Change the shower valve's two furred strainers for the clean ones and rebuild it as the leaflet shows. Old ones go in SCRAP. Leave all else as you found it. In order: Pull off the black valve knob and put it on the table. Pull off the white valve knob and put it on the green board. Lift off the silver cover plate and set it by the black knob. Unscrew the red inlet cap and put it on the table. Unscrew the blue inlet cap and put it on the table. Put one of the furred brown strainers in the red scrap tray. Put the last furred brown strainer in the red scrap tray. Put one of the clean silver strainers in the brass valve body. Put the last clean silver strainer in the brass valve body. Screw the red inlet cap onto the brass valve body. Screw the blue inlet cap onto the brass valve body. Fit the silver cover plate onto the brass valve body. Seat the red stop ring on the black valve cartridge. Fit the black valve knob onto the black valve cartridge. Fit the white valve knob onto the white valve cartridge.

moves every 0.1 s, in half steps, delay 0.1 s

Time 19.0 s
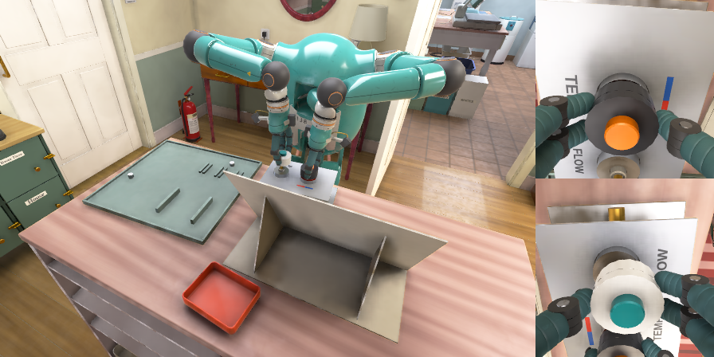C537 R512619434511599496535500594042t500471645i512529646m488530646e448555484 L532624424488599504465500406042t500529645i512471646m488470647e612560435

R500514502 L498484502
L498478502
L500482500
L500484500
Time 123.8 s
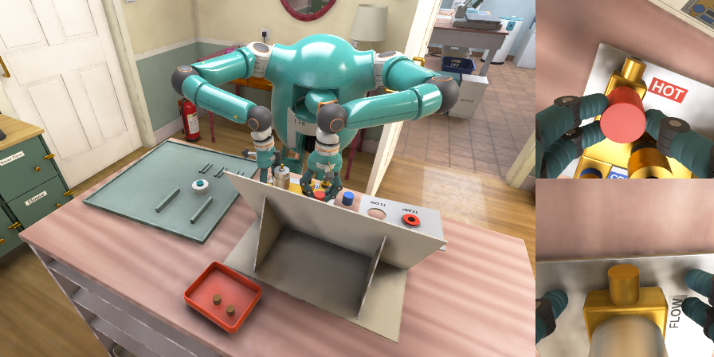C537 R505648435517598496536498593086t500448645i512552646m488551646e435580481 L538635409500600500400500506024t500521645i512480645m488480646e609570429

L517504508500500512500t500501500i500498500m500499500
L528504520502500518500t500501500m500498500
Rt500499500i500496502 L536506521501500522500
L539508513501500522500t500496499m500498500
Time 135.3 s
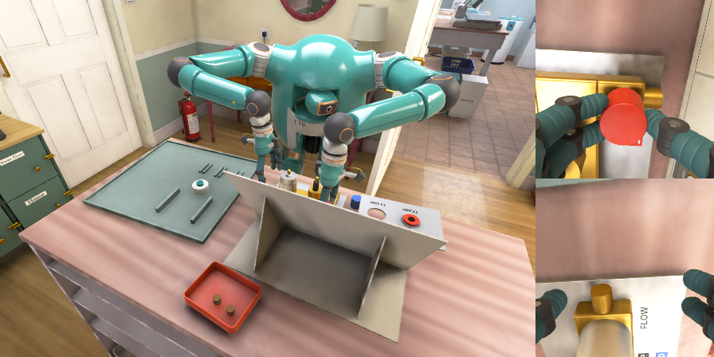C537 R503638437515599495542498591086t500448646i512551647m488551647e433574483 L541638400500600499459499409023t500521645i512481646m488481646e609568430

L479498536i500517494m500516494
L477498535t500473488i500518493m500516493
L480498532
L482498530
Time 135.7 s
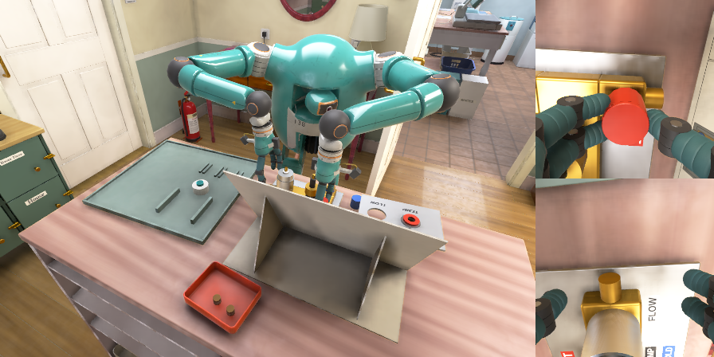C537 R503639438515599495542498591086t500448646i512551647m488551647e433574483 L539638404500600499459499409023t500522645i512482646m488482646e609568430

L485498524
hold
hold
R505512495 L493498509
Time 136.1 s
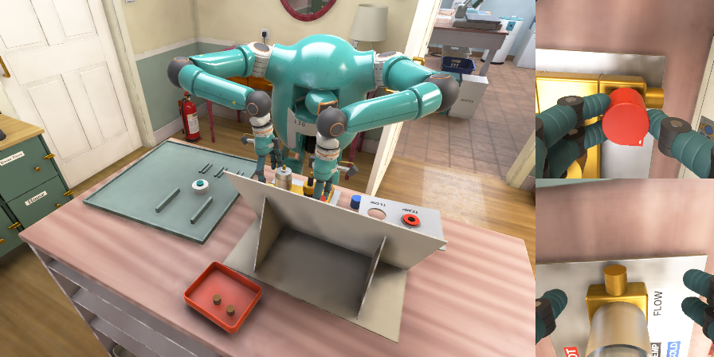C537 R503639438515599495542498591086t500448646i512551647m488551647e433574483 L538638406500600499459499409023t500522645i512482646m488482646e608568430

R512524487 L493498505
R514530486 L496498499
R514530488 L496498497
R509530493
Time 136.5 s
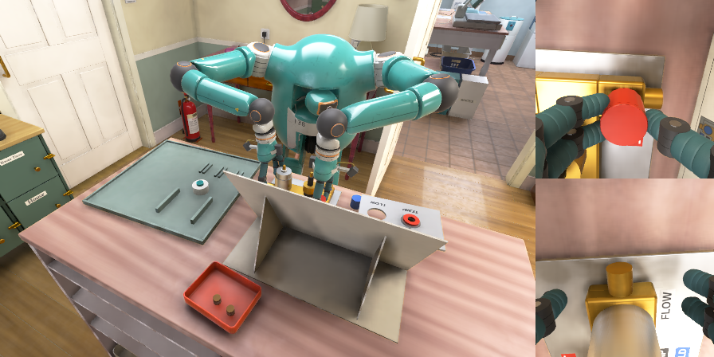C537 R506644435515599495542498591086t500448646i512551647m488551647e435577481 L538638406500600500458500409023t500521645i512481646m488481646e608568430

R504528499 L498498500t500476489i500520492m500519492
R500524500
R498520500
R500520502
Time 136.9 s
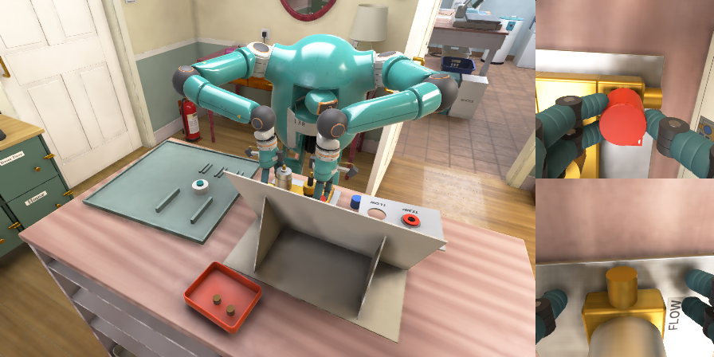C537 R506648434516599495542498591087t500448645i512552646m488551647e437580480 L538637406500600500458500409023t500521645i512481646m488481646e608568430

R500520502
hold
Ri500498502
L498498500500504500500t500477490i500519492m500518493
L498498500500520500500t500480492i500517493m500516494
Ri500497502 L498498500500540500500t500481493i500516494m500515495
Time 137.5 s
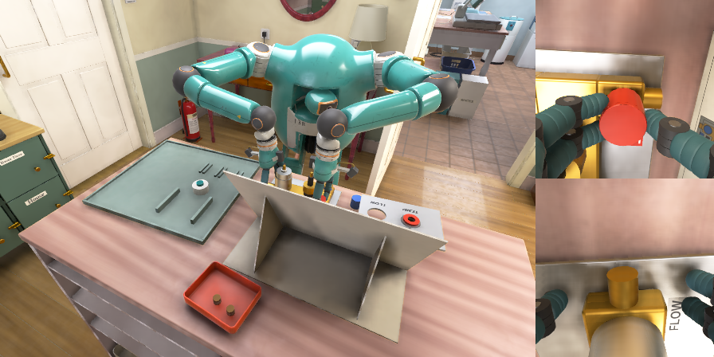C537 R506648434515599495542498591087t500448645i512552646m488551647e437580479 L538638406500600500455500410023t500521645i512481646m488481646e608568430

Ri500497502 L498498500500560500500t500483493i500515494m500514495
L498498500500572500500t500483494i500514495m500513496
Rt500499501 L496498499500566500500t500484494
L498498500500552500500m500512496
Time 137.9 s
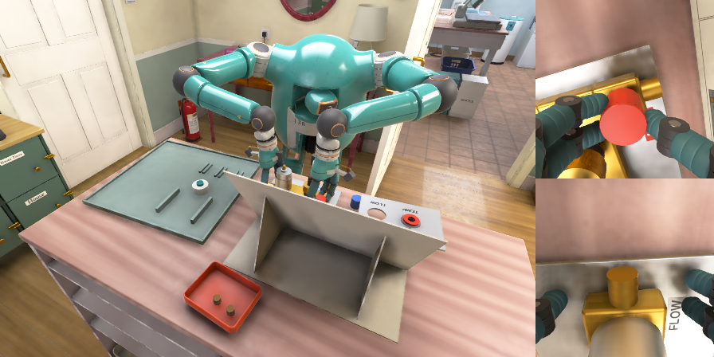C537 R506648434515599495542498591087t500448645i512552646m488551647e437580479 L538638406500600500425500434024t500521645i512480646m488481646e608569429

Ri500496503 L498498500500530500500t500485495i500514495
Ri500496502
Lm500511496
Rt500499500
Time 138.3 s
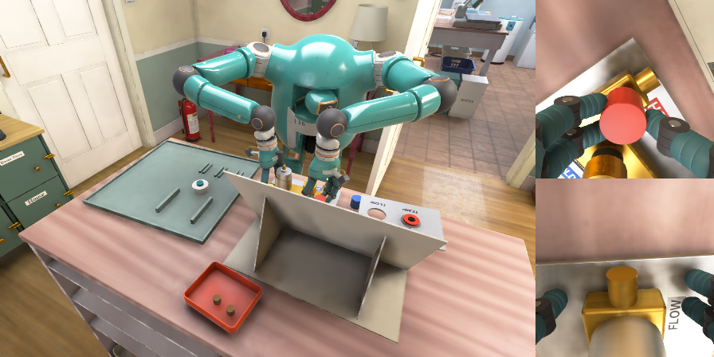C537 R506648434515599495542498591087t500448646i512552647m488551647e437580479 L538637406500600500412500453024t500521645i512480646m488481646e608570429

Lt500489496i500511496m500508497
Lt500496499i500504499m500503499
Lt500501500i500499500m500499500
Lt500502500i500498500m500498500
Lt500503500i500497500m500497500
Lt500504500i500497500m500496500
Lt500503500
L501502496m500497500
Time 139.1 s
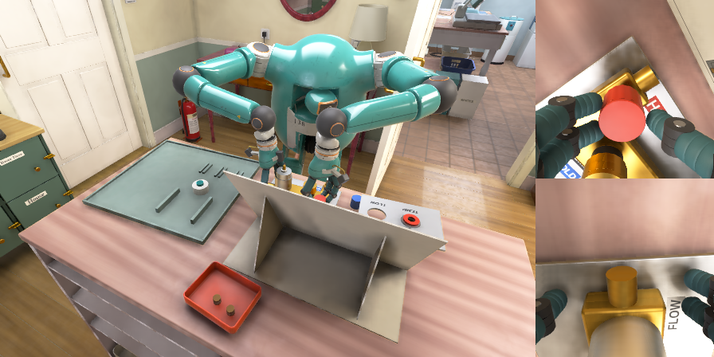C537 R506648434516599495542498591087t500448646i512552647m488551647e437580479 L537637406500600500411500454032t500526645i512475647m488477646e608570429

Ri500496501 L501500496t500501500i500499500m500497500
L500486498
L504468501t500501500
L521456507500494500500
L542454516500486500500
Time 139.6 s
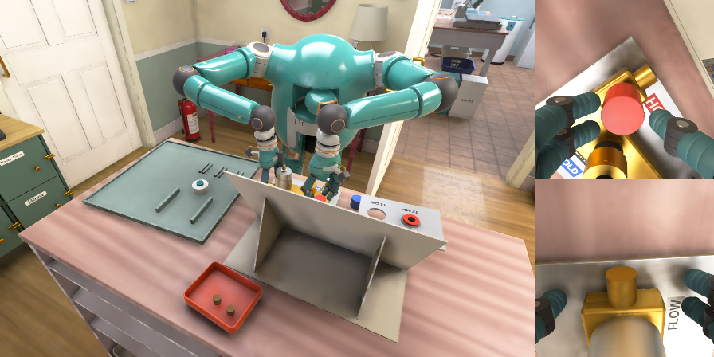C537 R506648434516599495542498591087t500447646i512551647m488551647e437580479 L538634406500600500411500454036t500527645i512474647m488474646e609568430

L565460525500478500500e567464513
L580472533502472500500
L586496536502470498500
L582516533502472498500
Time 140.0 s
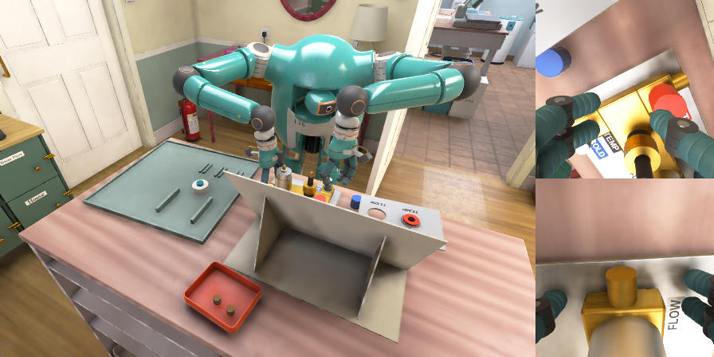C537 R506648434516599495542498591087t500447646i512551646m488551647e437580479 L551625412500600500419499441037t500528645i512474647m488474646e623561432

L569532527502476500500
L552538521500482500500
L529534510
L510528503
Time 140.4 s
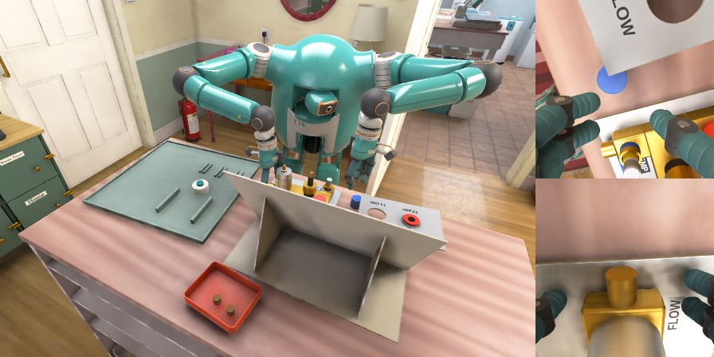C537 R506648434516599495542498591087t500447646i512551646m488551647e437580479 L566630418500600499431499427037t500528645i512474647m488474646e638562437

L502516498502498500500
Rt500500499
L498502498500500500500
L498502498
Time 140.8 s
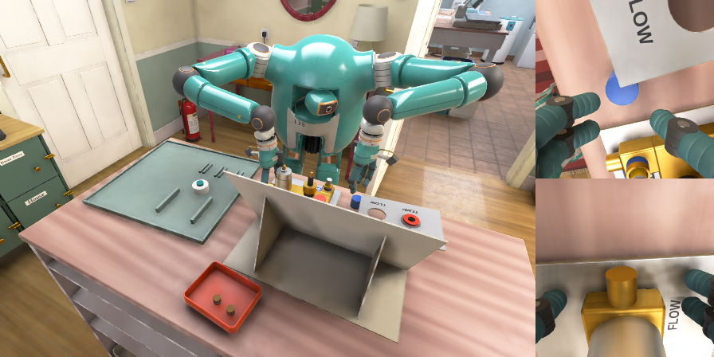C537 R506648434516599495542498591087t500447645i512551646m488551647e437580479 L568634419500600500433500426037t500528645i512474647m488474646e640564438

L500504498
Rt500500501i500495502 L503518496
Rt500501501 L505536495
L507546493
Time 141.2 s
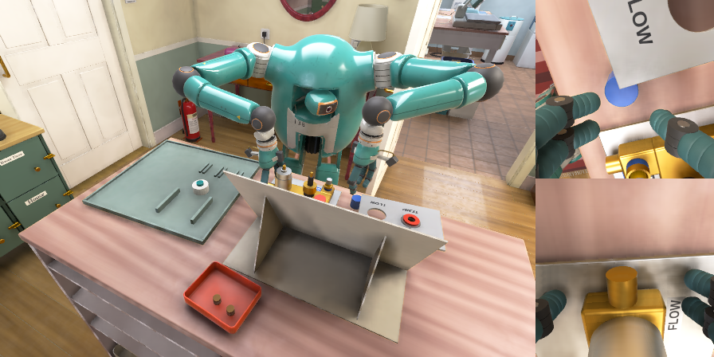C537 R506648434516599496542497591087t500447645i512552646m488551647e437580479 L568636419500600500433500426037t500528645i512474647m488474646e639564437

Rt500501501 L507546493
L503538494
L500528498e494506497
L500514498
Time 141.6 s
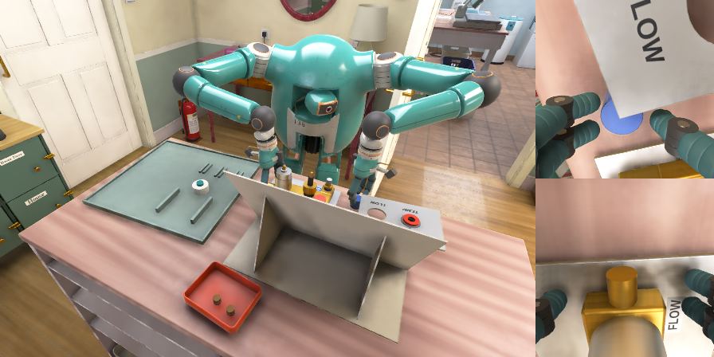C537 R506648434516599495542498591087t500448645i512552647m488551647e437580479 L569645418500600500432500426037t500528645i512474647m488474646e640569437

L500504498
hold
Lt500496500i500505500m500504500
Lt500488500i500512500m500511500
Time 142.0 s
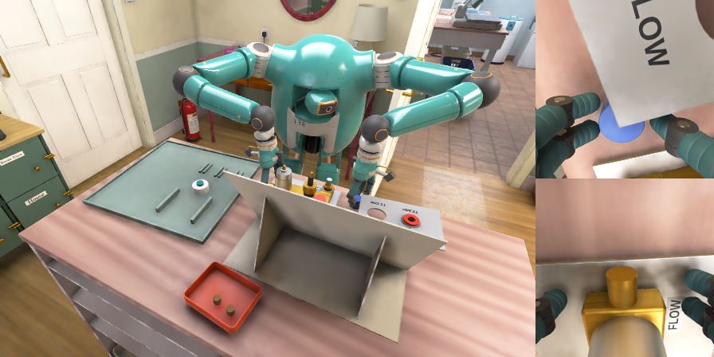C537 R506648434516599495542498591087t500448646i512552647m488551647e437580479 L569647418500600500432500426037t500528645i512474647m488474646e639569437

Lm500511500
Ri500494501 Lt500498499i500502499m500502500
Lt500493497i500505497m500504498
Lt500486494i500510495m500509496
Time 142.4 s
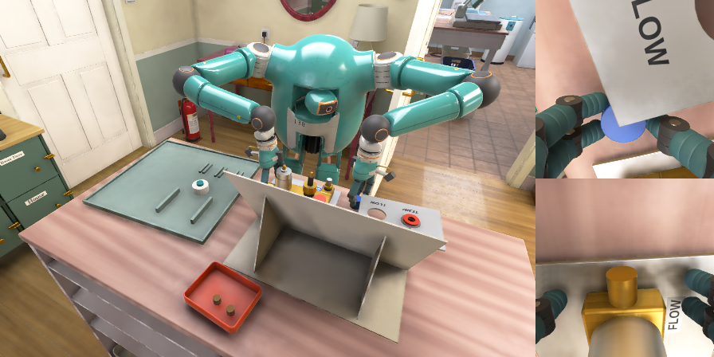C537 R506648434516599495542498591087t500448646i512552647m488551647e437580479 L569646418500600500432500426027t500523647i512480648m488479647e639569437

Lt500484494i500511496m500511496
Lt500483494i500513496m500512496
Lt500484494
Lm500512496
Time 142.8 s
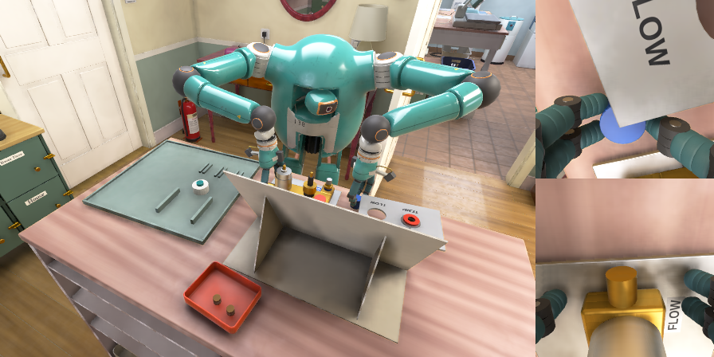C537 R506648434516599495542498591087t500447646i512551646m488551647e437580479 L569647418500600500432500426025t500521645i512480646m488479646e639569437

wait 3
L499500496
hold
Rt500501500
hold
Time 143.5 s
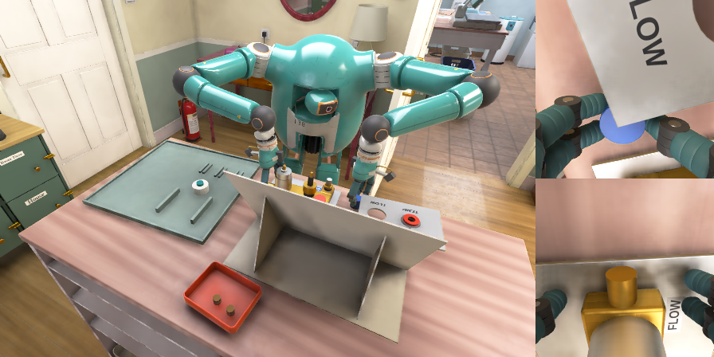C537 R506648434516599495542498591087t500447645i512551646m488551647e437580479 L569646417500600500432500426025t500521645i512480646m488479646e639569437

hold
Rt500502501 L490496501
L481488506
L475482507
L475478507
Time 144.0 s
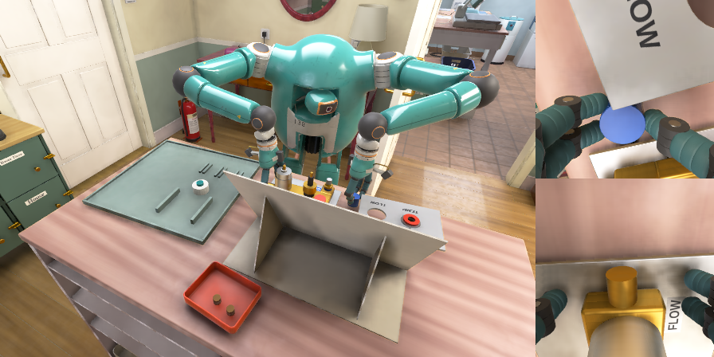C537 R506648434515599495542498591087t500448646i512552646m488551647e437580479 L567644418500600500432500426025t500521645i512480646m488479646e638568436

L483462504
L494446501500496500500
L496442501500480500500
Ri500493502 L491448505502462500500
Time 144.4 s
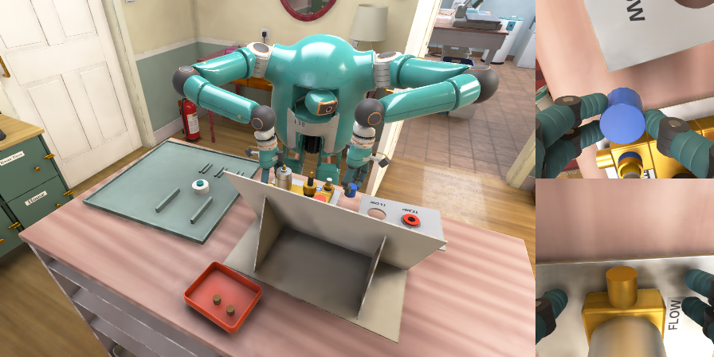C537 R506648434515599495542498591087t500448646i512552646m488551647e437580479 L563633420500600499437499422025t500521645i512480646m488479646e636563436

L485454508502442500500
L481456510502424500500e482470500
Rt500501500 L478462511502416500500e478470499
L478468511502416500500e480476499
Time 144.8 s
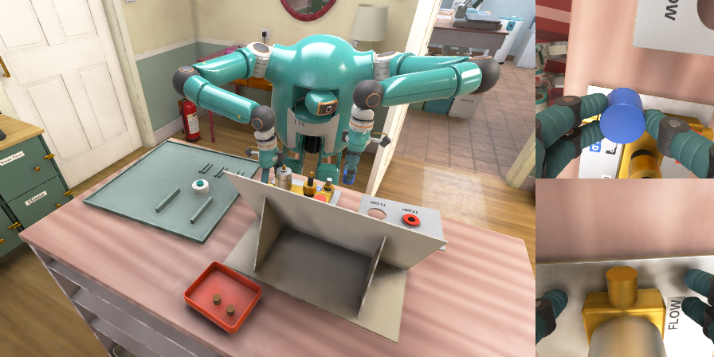C537 R506648434516599495542498591087t500448646i512552647m488551647e437580479 L560624422500600500477500403025t500521645i512480646m488479646e634559436

L478476511500416500500e480478499
L478486511500414500500
L478492513502414500500
L478496511502414500500
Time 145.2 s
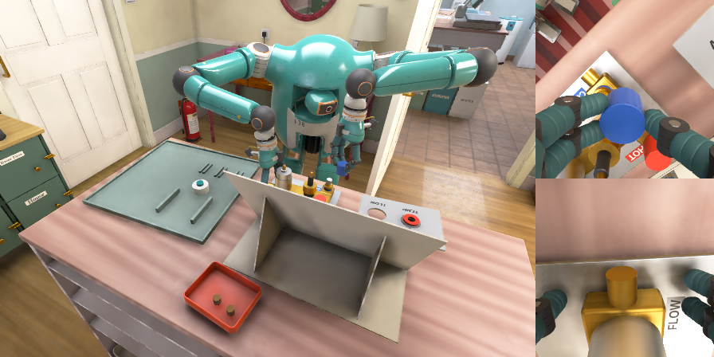C537 R506648434516599495542498591087t500448646i512551647m488551647e437580479 L556620425500600500540500408025t500521645i512480646m488479646e630554436

L478506511500414500500
Rt500502500i500493501 L478514511500418500500
L483516510502428500500e482492498
L485516506502440500500
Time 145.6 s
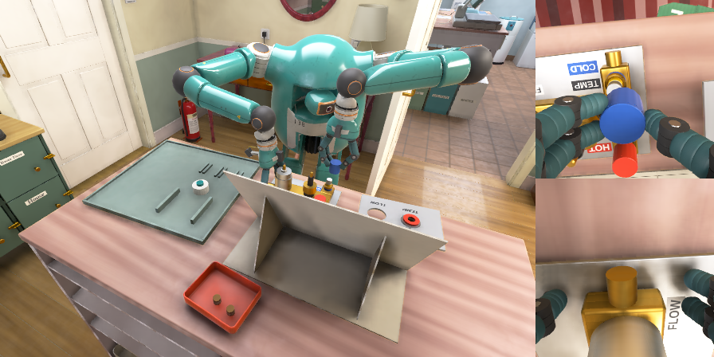C537 R506648434516599495542498591087t500448645i512551647m488551647e437580479 L551621428500600500586500449025t500521645i512480646m488479646e625552435

L490520503500462502500
L496524501500484500500
L500516500500496500500
hold
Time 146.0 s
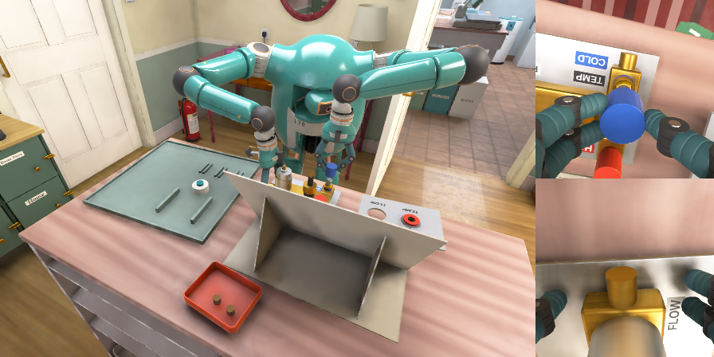C537 R506648434516599495542498591087t500447645i512551646m488551647e437580479 L549625429500600500596500471025t500521645i512480646m488479646e623552435

Ri500492501
hold
L500504498
Ri500492502 L500516498
L498532498
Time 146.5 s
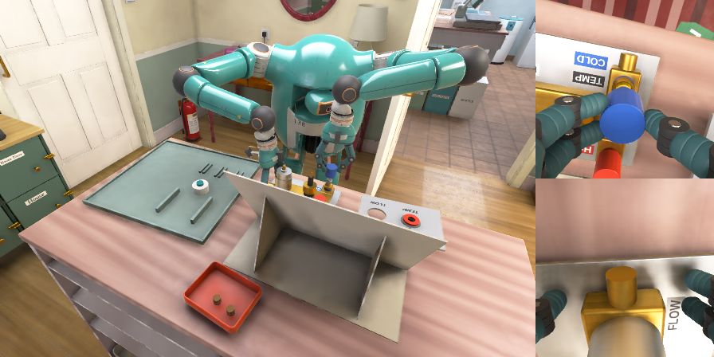C537 R506648434516599495542498591087t500447645i512551646m488551647e437580479 L550626429500600500596500471025t500521645i512480646m488479646e623553435

L498536498
L500534498
L501530496
L500526498500506500500
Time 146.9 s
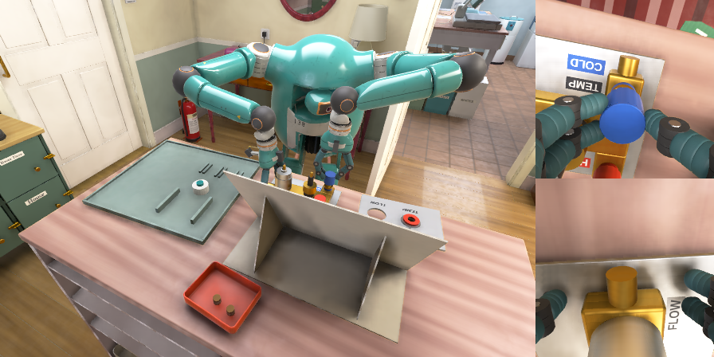C537 R506648434516599495542498591087t500448645i512552646m488551647e437580479 L550633429500600500596500471025t500521645i512480646m488479646e622556433

L499516496500542500500
L499506496500582500500
L499504494500606500500e498506498
Rt500503501 L499504494500614500500
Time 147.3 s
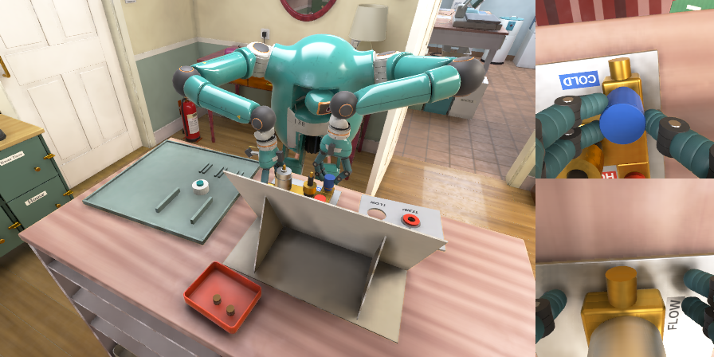C537 R506648434516599496542497591087t500447645i512551647m488551647e437580479 L549635429500600500576500435024t500521645i512480646m488479646e622559433

L499504494498612500500
L497504496498600500500
L497504496500562498500
L499504496
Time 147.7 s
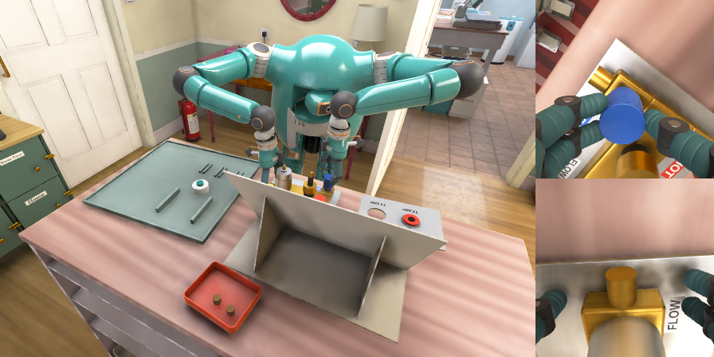C537 R506648434516599495542498591087t500447646i512551647m488551647e437580479 L549636429500600500510500401024t500521645i512480646m488479646e622561432

L499504496500504500500
hold
Lt500489496i500509497m500510497
L498504500496500499500t500496499i500503499m500503499
L495504505492500499500t500501500i500499500m500499500
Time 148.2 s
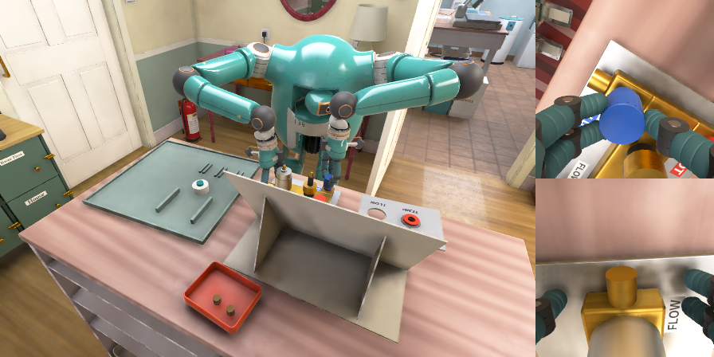C537 R506648434516599495542498591087t500447646i512551647m488551647e437580479 L549636429500600500506500400024t500521645i512480646m488479646e622561432

Rt500503500 L484504514486500500500t500502500i500498500m500498500
L473504523482500500500i500497500m500497500
Rt500503500 L474504531480500497500m500498500
L481506536480500497500e460484499
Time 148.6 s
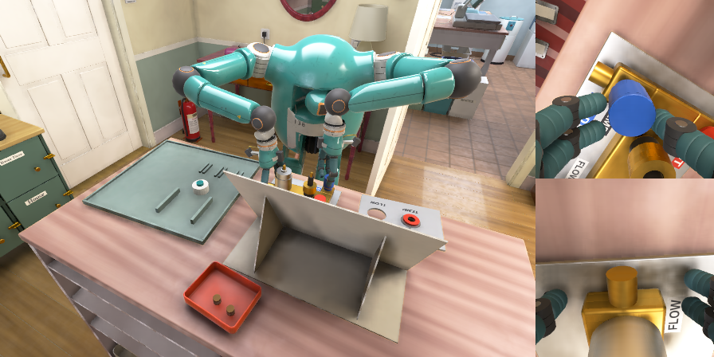C537 R506648434515599495542498591087t500448646i512552647m488551647e437580479 L546636431500599490506490401033t500528646i512478646m488478646e619560432

Ri500491501 L495508538478500499500t500493498e470484500
L509508540480500499500t500490498e478488501
L526506536488498496500t500489497
L541504524t500492498
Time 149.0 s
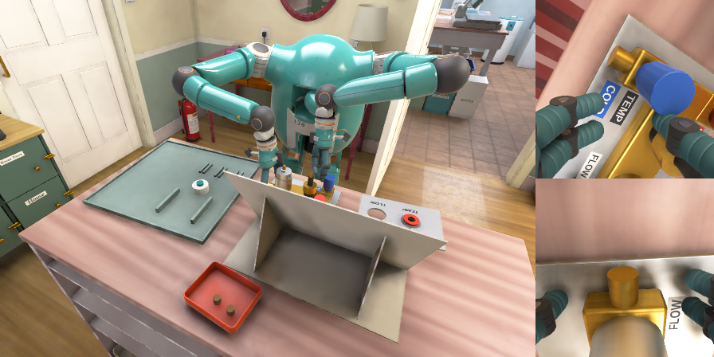C537 R506648434516599495542498591087t500448645i512552647m488551647e437580479 L544637439500596473504473404030t500524645i512477646m488477646e611556432

Ri500491501 L552504505
L550502486t500502501i500499500
L529500463t500505501m500499500
Rt500503501 L501500448t500506501
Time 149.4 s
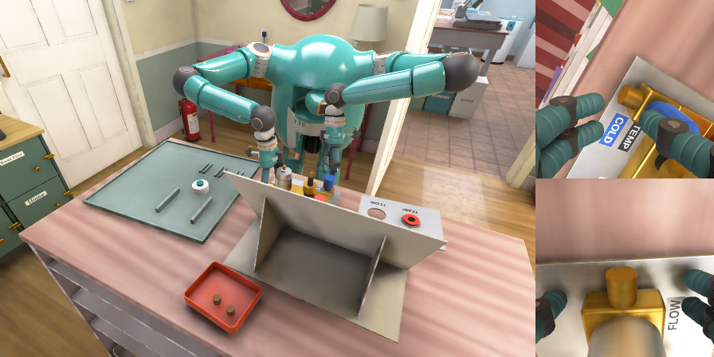C537 R506648434516599495542498591087t500448645i512551646m488551647e437580479 L553637440502596472506472404026t500519644i512477646m488477646e619556433

L476502454t500504501
L460502470t500504501
L453500492t500502501e459498493
L459500507t500498500e460496495
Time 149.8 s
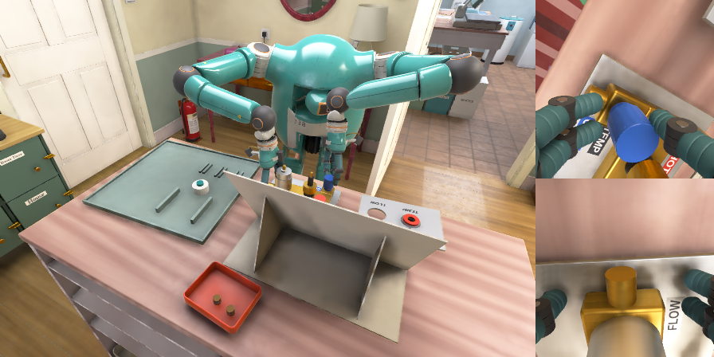C537 R507648434515599495542498591087t500447646i512551646m488551647e437580479 L551637431502596473506472404035t500528646i512476646m488476646e619558432

Ri500491502 L469502520t500496500e466498496
L480502530t500494499e470498498
Ri500490502 L493502535t500492498
L507502537t500490498
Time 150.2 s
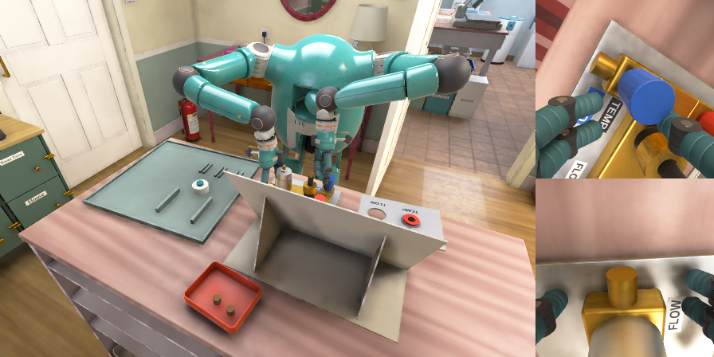C537 R506648434515599495542498591086t500448646i512552646m488551647e437580479 L544637434502596472506472404039t500532647i512476646m488476646e612557432

Rt500502500 L526504536t500489497
L541504526t500492498
L556504505
L552502487
